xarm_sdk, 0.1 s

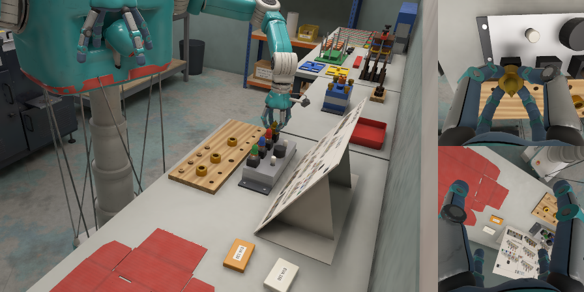R 417 -199 1242, 0 0 -100, 0 100 0, 126, tips 0 -73 123, 72 0 123, 0 72 123, -72 0 123. L 442 360 903, 1 0 -100, 86 -51 1, 28, tips 0 20 123, 20 0 123, 0 -21 123, -21 0 123. Base. Camera 1009 -571 1434, -57 65 -50, 73 68 6
right.set_servo_cartesian([416.6, -199.0, 1241.7, 180.0, -0.1, -180.0])
right.set_gripper_position(850)
right.move_thumb(0.0, -72.5, 123.2)
right.move_index(72.4, 0.0, 123.3)
right.move_middle(0.0, 72.4, 123.3)
right.move_ring(-72.4, 0.0, 123.3)
left.set_servo_cartesian([441.9, 360.3, 903.3, 179.6, -0.1, 59.5])
left.set_gripper_position(187)
left.move_thumb(0.0, 20.5, 122.5)
left.move_index(20.3, 0.0, 123.1)
left.move_middle(0.0, -20.6, 122.5)
left.move_ring(-20.6, 0.0, 123.0)
base.move(0.0, 0.0, 0.0)

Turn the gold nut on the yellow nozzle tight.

right.set_servo_cartesian([416.3, -199.0, 1241.7, 180.0, -0.1, -180.0])
left.set_servo_cartesian([441.4, 360.6, 903.9, 179.6, 0.0, 29.0])
left.set_gripper_position(85)
left.move_thumb(0.0, 9.7, 117.9)
left.move_index(2.3, 0.0, 114.6)
left.move_middle(0.0, -4.6, 115.0)
left.move_ring(-2.6, 0.0, 114.4)
base.move(-0.1, 0.0, 0.0)
